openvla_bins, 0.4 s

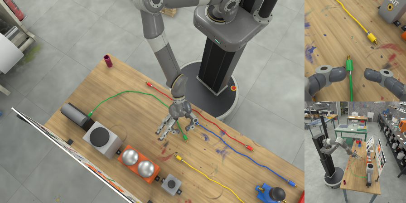R 157 153 1264, 15 89 42, -96 23 -15, 29, tips 0 -27 158, 30 125 157, 0 25 160, -30 125 157. Base. Camera 1297, -7 -38 -92

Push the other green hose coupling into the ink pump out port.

133 143 144 128 126 124 49 128 128 128 128 128 128 128 128 128 128 128 128 128 128 128
